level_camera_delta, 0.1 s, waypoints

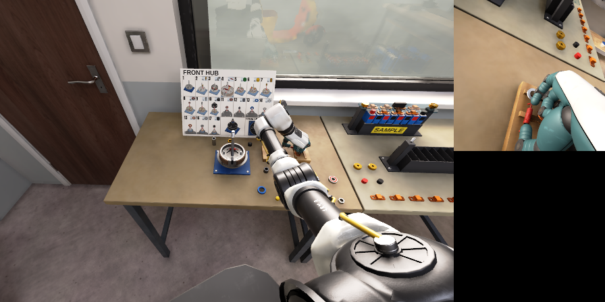R 295 625 604, 3 99 15, 98 0 -20, 18, tips 17 24 106, 17 70 107, 6 44 75, -10 40 66, -21 39 60. Base. Head -27 46. Camera 653, 0 73 68, 100 0 0

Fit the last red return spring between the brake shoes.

R500501500500500500494t501505500i500496501m499500500r500500500l500500499 B500500500 E499500
